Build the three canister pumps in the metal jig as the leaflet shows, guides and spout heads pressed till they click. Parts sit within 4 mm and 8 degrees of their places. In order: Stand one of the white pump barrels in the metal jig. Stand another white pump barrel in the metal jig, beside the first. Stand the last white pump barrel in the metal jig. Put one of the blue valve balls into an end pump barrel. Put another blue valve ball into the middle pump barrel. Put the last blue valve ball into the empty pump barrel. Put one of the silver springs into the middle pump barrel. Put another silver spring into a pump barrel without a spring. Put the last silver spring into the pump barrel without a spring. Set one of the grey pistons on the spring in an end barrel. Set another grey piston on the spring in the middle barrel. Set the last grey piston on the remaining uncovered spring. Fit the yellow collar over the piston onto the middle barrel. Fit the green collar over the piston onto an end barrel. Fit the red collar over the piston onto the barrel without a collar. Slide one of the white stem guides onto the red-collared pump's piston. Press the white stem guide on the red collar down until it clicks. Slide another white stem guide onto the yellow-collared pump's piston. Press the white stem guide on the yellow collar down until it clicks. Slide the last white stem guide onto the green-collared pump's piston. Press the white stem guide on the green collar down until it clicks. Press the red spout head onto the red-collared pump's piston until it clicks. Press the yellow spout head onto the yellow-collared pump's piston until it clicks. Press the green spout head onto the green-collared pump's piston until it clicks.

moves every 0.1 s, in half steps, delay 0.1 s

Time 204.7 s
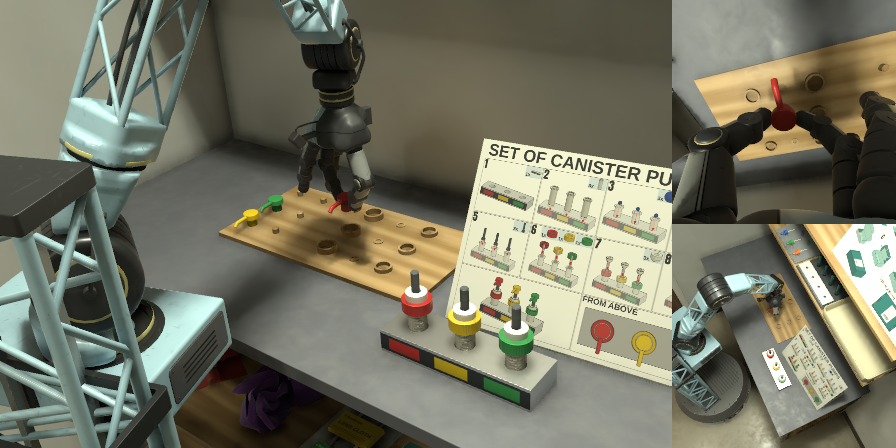C528 R491657566500600501443499582024t500475675i530598675m500523678r470595676e460510488

R540480395500500500500
R540480395
R541480393
R540482395499500502500
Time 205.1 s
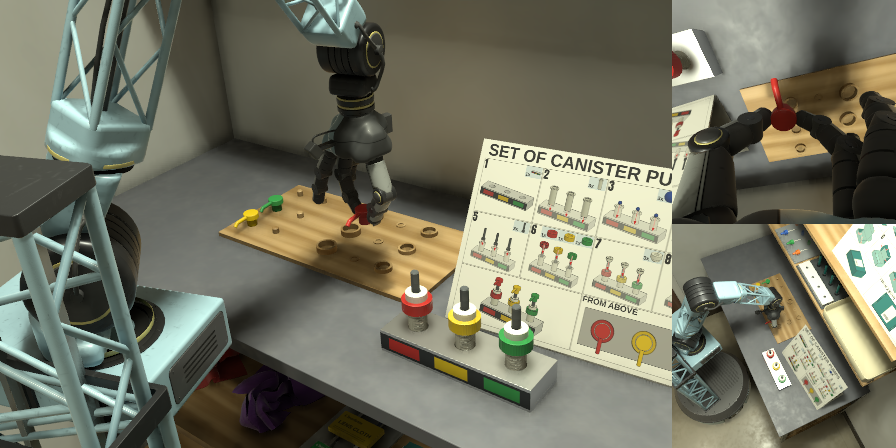C528 R499653545500600502443499582024t500475675i530598675m500523678r470595676e452505476

R540482395
R540480395
R538480398
R537482404
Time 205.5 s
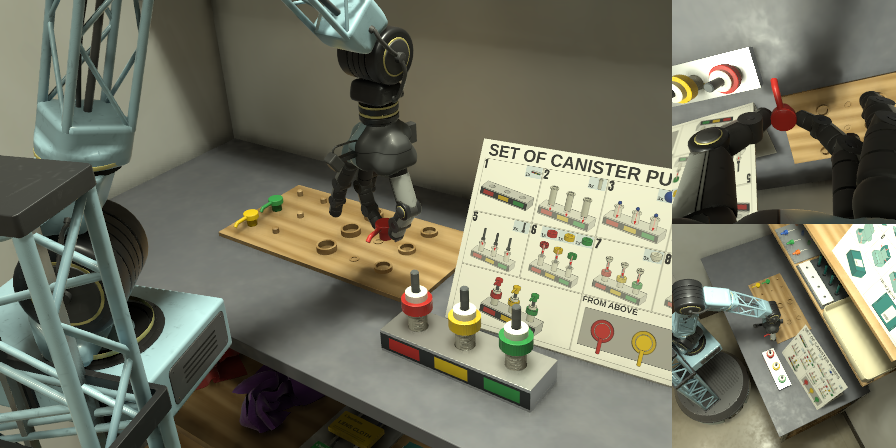C528 R507649524499600502443498582024t500475675i530598675m500523678r470595676e444502468

R529486423
R520492448
R511496472e496500488
Re501500491
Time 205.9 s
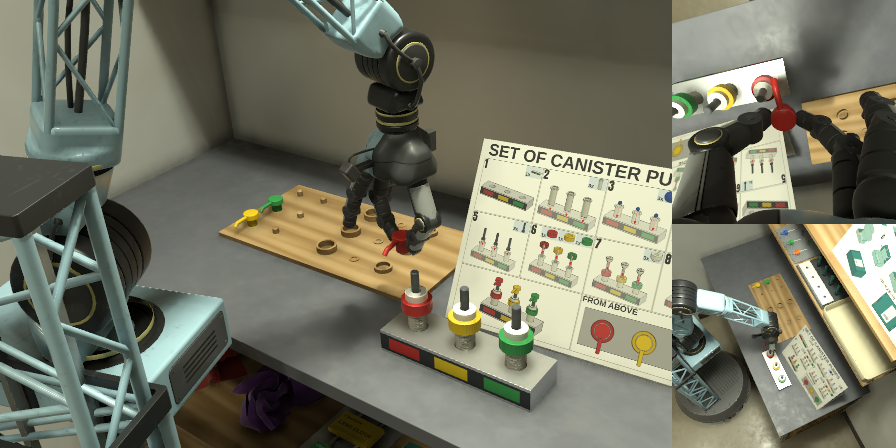C528 R511647512499600501443498582024t500475675i530598675m500523678r470595676e441501465

R501498496
hold
hold
R503502492500502500500
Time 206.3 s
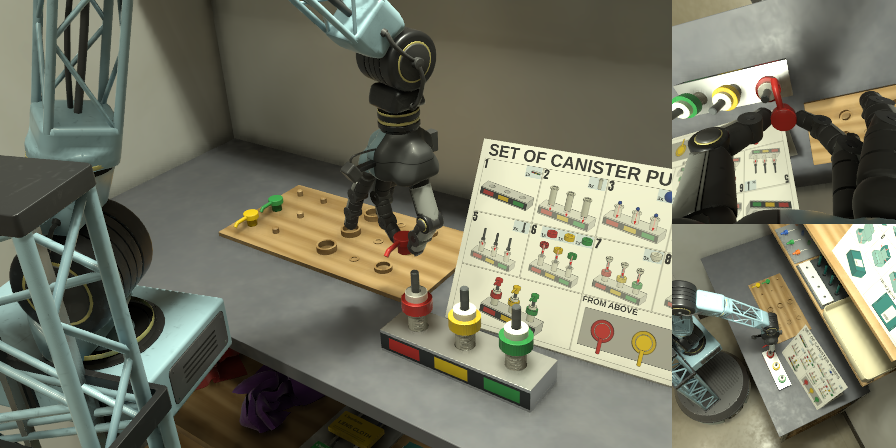C528 R512647512499600501443499582024t500475675i530598675m500523678r470595676e441501464

R505504484
R509506472500504500500
R512508467500504500500
R509510472500504500500
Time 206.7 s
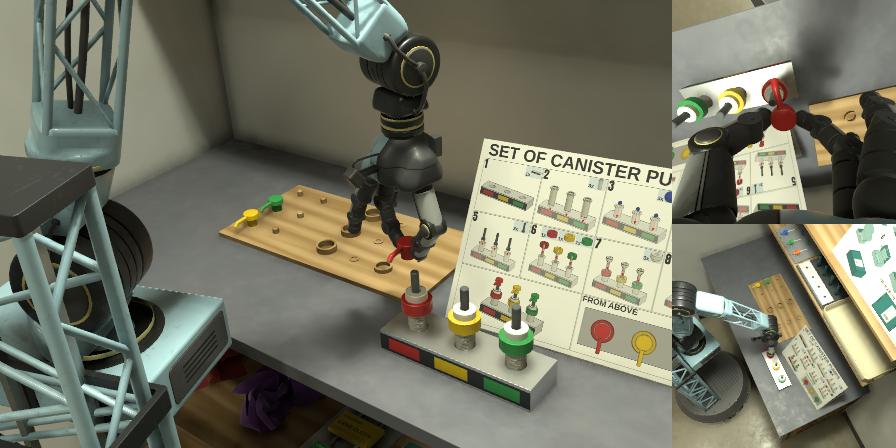C528 R513648507499600501445499584024t500475675i530598675m500523678r470595676e442501463

R507512483
R503514492
R501516498
R500518500
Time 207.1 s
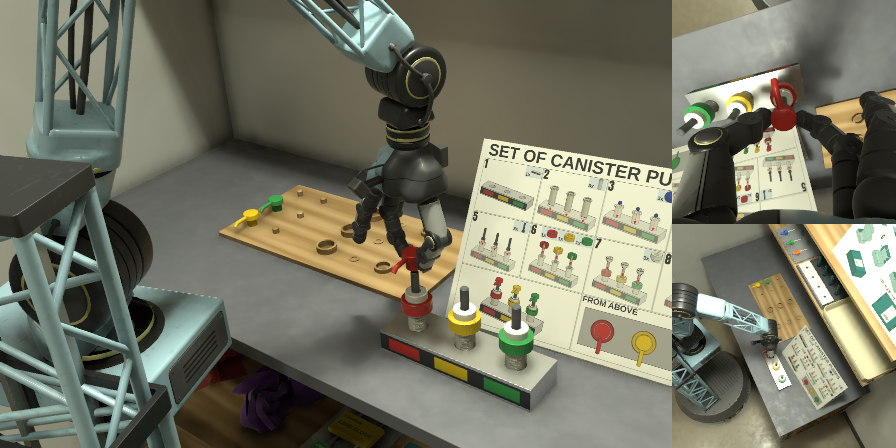C528 R514651505499600501446499584024t500475675i530598675m500523678r470595676e444502463

R500516500
R500516500
R499516502
R497516501
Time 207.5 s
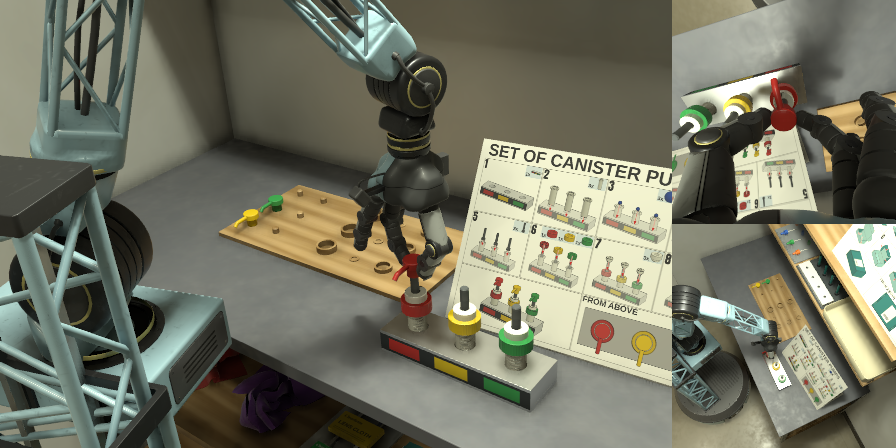C528 R514654505499600501446499584024t500475675i530598675m500523678r470595676e447502462

R498516499
R498512499
hold
hold
R498510499
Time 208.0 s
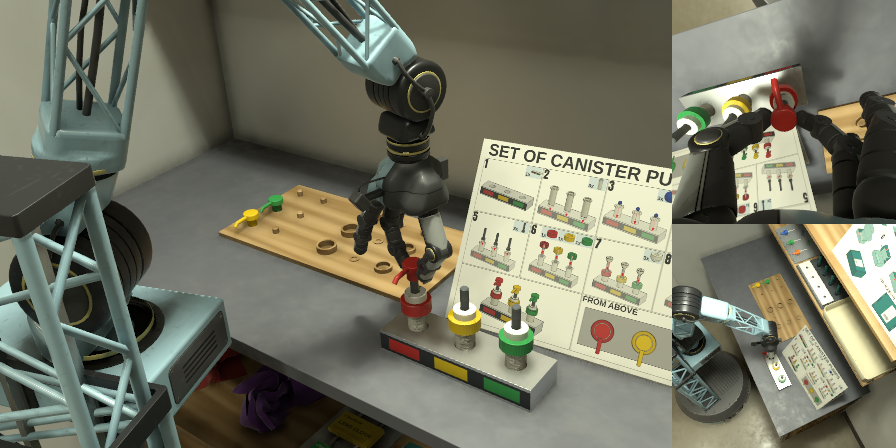C528 R514655505500600501446499584024t500475675i530598675m500523678r470595676e448503462

R498512499
R500514500
R499516502
hold
hold
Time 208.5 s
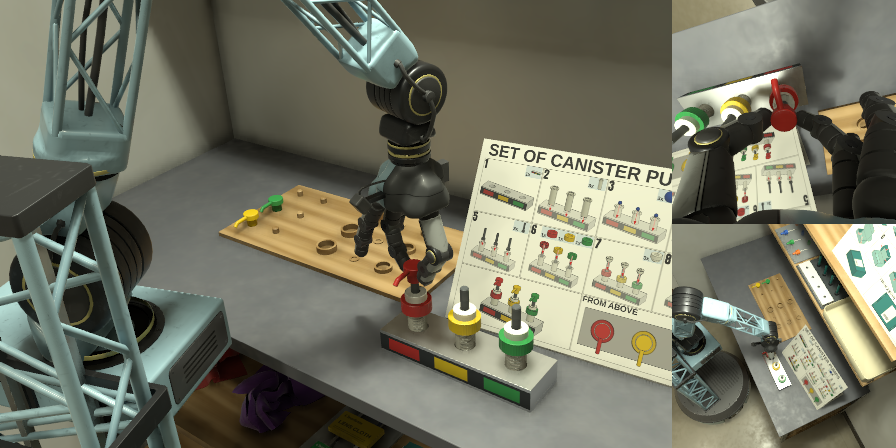C528 R514656505499600501446499584024t500475675i530598675m500523678r470595676e449503462

hold
R498508499
hold
R498504499t500512496m500480493
R498494499t500501500m500499500
R498492499t500499500m500501500
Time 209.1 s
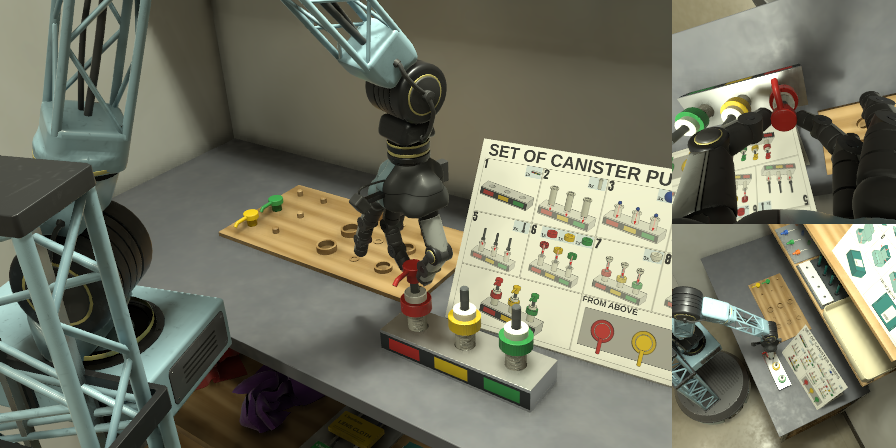C528 R514656505499600501446499584026t500474675i530598675m500524678r470595676e448503462

hold
R500498500t500499499
Rm500500499
Rt500495500i500502499m500504500r500502499
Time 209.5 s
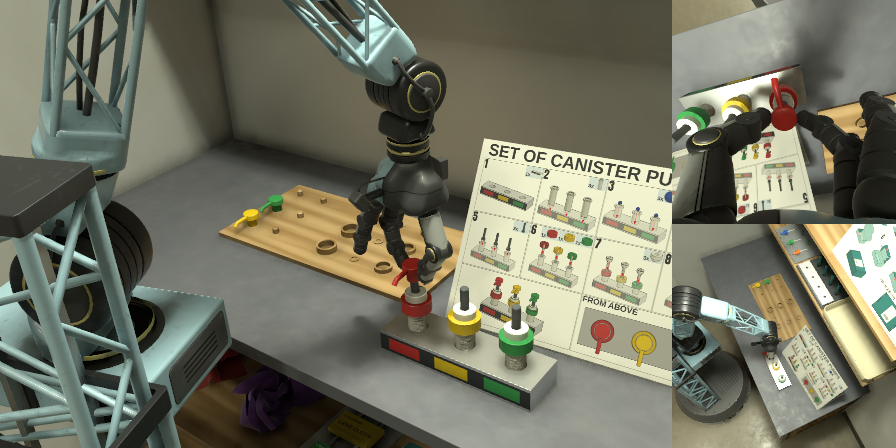C528 R514655505499600501446499584030t500472675i530598675m500525678r470595676e447503462

Rt500497501i500512493m500503500r500513493
R500490500t500495501i500514492m500505500r500514492
R500476500t500494501i500515490m500505500r500516490
R500452500t500496500i500514490r500513491
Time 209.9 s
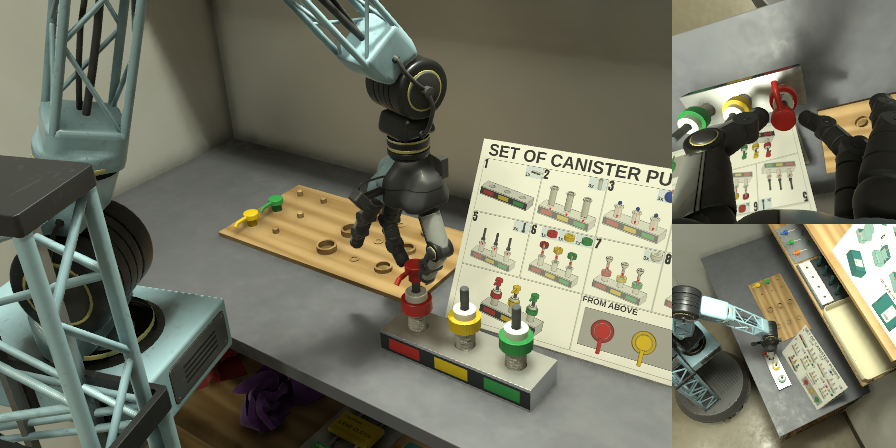C528 R514653505499600501446499584039t500468676i530611668m500530678r470608669e445502463

R499432502i500512491r500511493
R484444525500504500500i500509493r500508495
R461478556500510500500t500499500r500506495
R445510584500512500500i500502498r500505496
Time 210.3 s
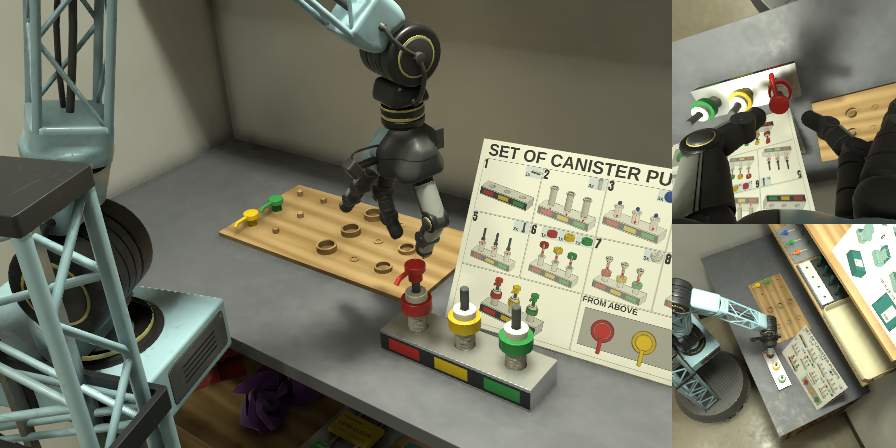C528 R511643509500600501448499586044t500465676i530623659m500533678r470620661e435499465

R440522592500510500500
R437524592500508500500i500501499r500503498
R435526591499508502500i500503497e527506518
R437528592502506501500
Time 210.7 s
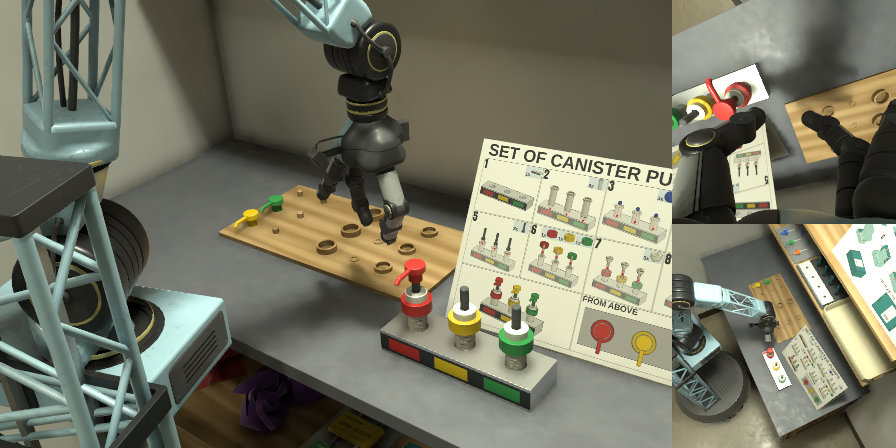C528 R498648528500600500454500589044t500465676i530622659m500533678r470625657e438500470

R437530592502506501500
R435530591502506501500
R437530592500506500500
R438530591502506501500
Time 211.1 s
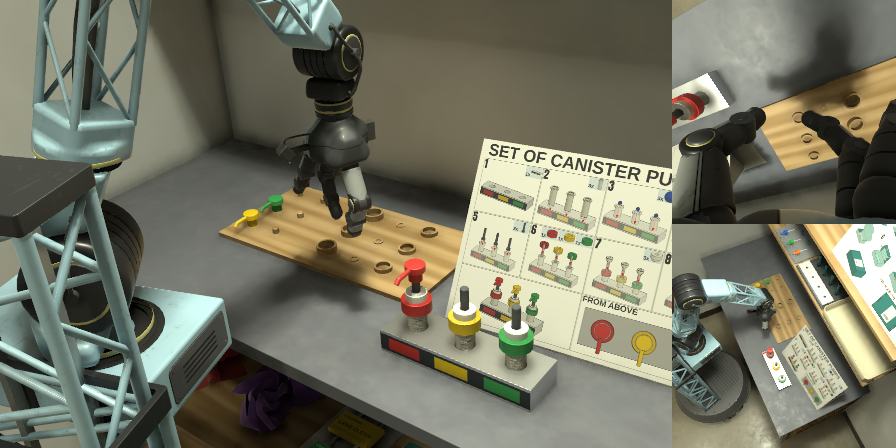C528 R486654546500600500459500591044t500465676i530622659m500533678r470625657e445503477

R438530591502508501500
R437528592502510501500
R435528591501510498500
R436530590501510498500
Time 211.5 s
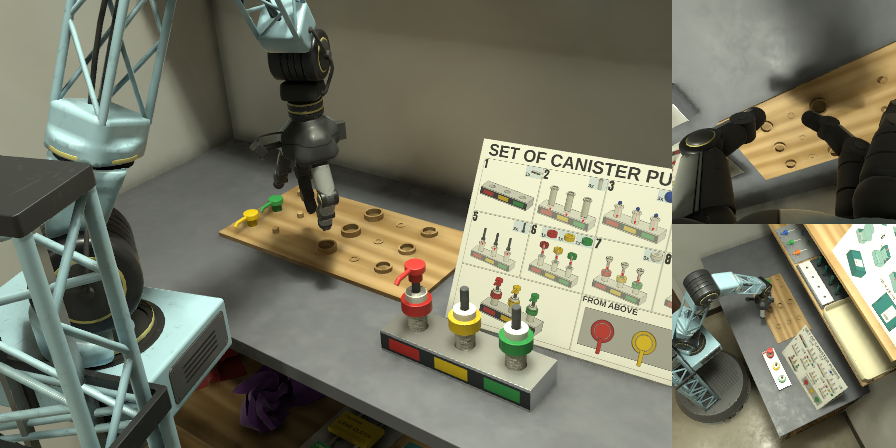C528 R473660565500600500465500594044t500465676i530622659m500533678r470625657e452507490

R436530590500510500500e525528571
R438530591502510501500
R438530591502510501500
R438530591503508499500
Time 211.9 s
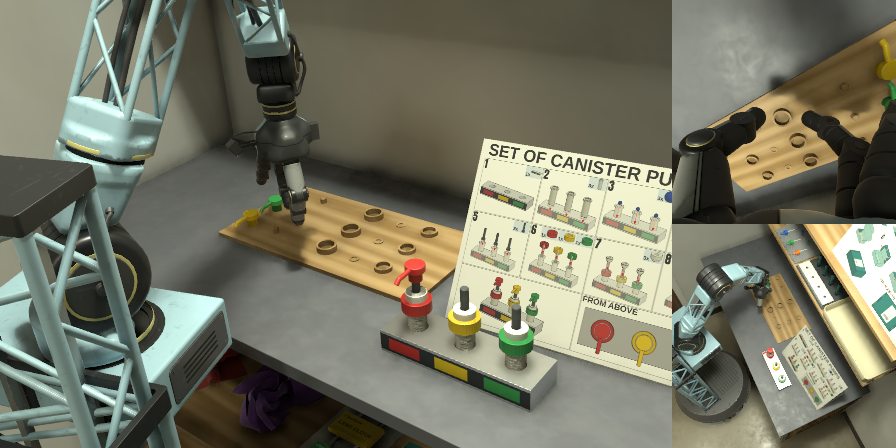C528 R461666583500600500472500596044t500465676i530622659m500533678r470625657e456513505

R438530591501508498500
R436530590501508498500
R436530590501508498500
R440528585503506499500
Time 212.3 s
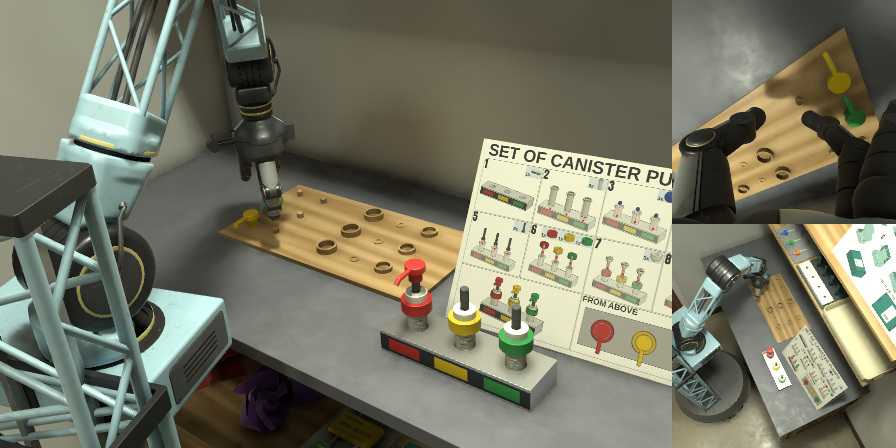C528 R448672602500600499478501597044t500465676i530622659m500533678r470625657e454520523

R446526579502506501500
R458520561e495532552
R471512541e497522534
R484506521503500499500e497510515
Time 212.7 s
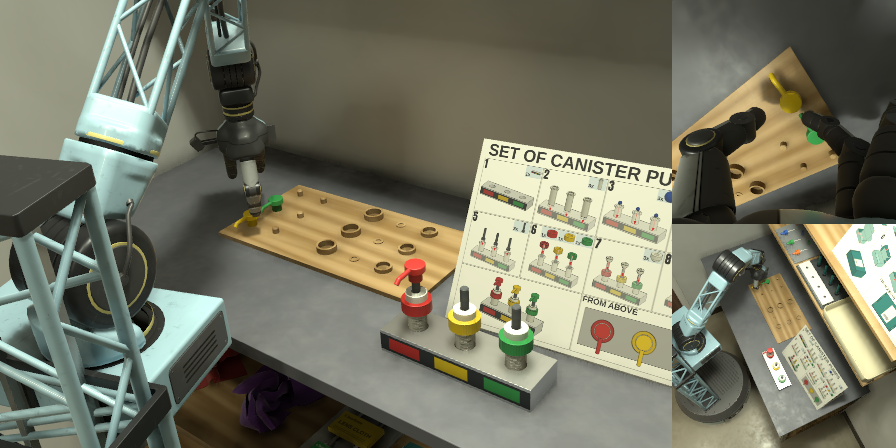C528 R439676615500600499480501598044t500465676i530622659m500533678r470625657e452527534

hold
hold
hold
R501498498500500500500
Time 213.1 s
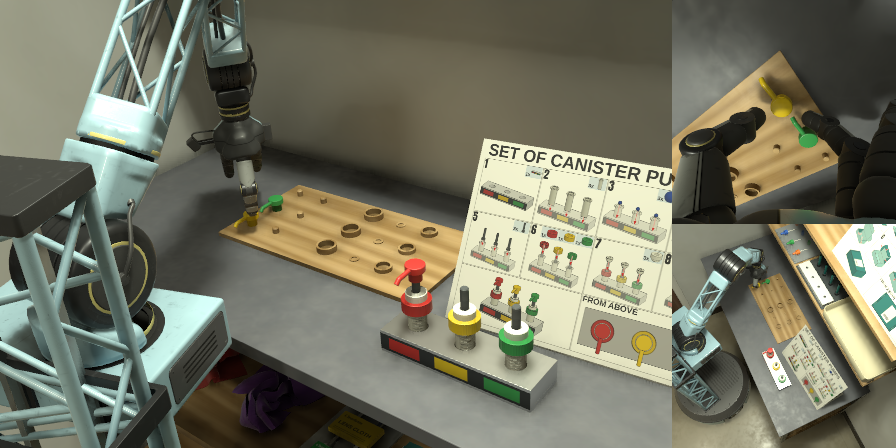C528 R438676616500600500480500598044t500465676i530622659m500533678r470625657e452527535

hold
R499506497500496500500
R498514496500490500500
R498524496500490500500
R499530497500494500500i500503498m500499500
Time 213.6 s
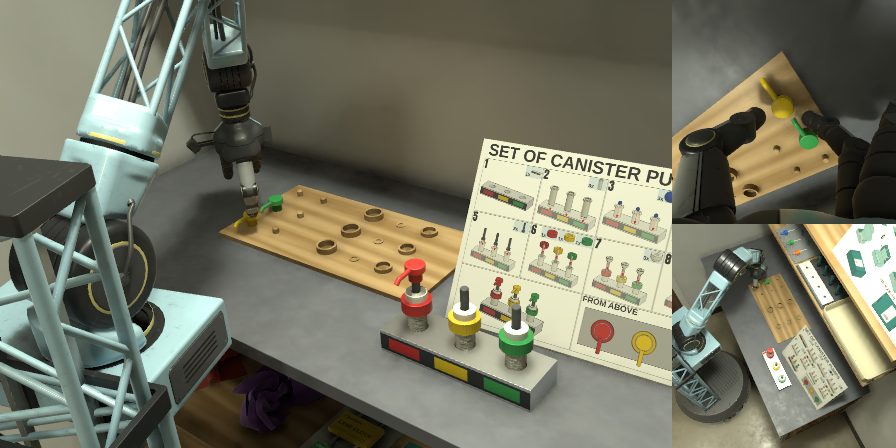C528 R438678615500600500476500597044t500465676i530622659m500533678r470625657e452529536

R499530497t500504500m500496500
R498524499m500495500
R498514499t500505500m500495500
Rt500504500m500495500
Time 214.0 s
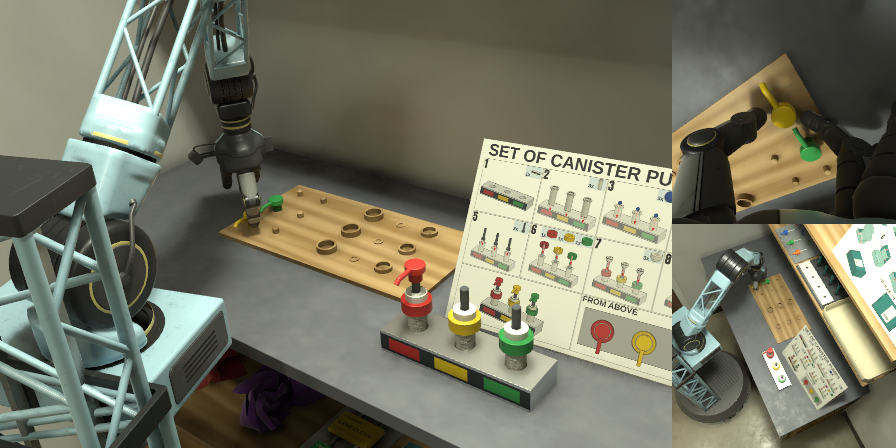C528 R438683615500600500475500597038t500468676i530624657m500529678r470625657e453531538

Rt500504500m500495500
Rt500504500m500495500
Rt500504500m500495500
Rt500501500m500498499
